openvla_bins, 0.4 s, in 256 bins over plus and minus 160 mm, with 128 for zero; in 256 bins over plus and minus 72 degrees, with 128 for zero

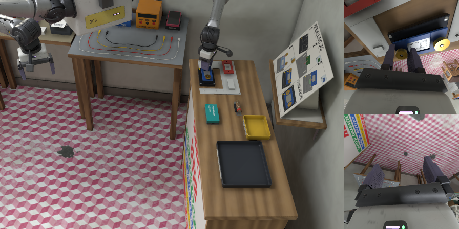R -497 -159 1479, -1 72 70, -94 24 -26, 94. L 169 -244 1955, -5 70 71, -45 62 -65, 32. Base. Camera 1262, 5 -70 -71

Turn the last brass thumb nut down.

128 128 128 128 128 128 255 128 128 128 132 65 65 88 128 128 128
